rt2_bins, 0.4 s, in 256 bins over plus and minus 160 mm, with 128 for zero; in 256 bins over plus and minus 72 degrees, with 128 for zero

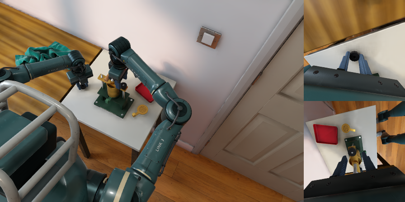R 513 -43 233, 0 -1 -100, -99 11 0, 45. L 554 182 18, -1 0 -100, 76 -65 -1, 28. Base. Camera -45 -272 1138, 49 8 -87, 30 -95 9

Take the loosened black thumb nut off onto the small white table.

0 131 124 119 129 128 123 163 128 128 128 128 128 128 159 128 128 128
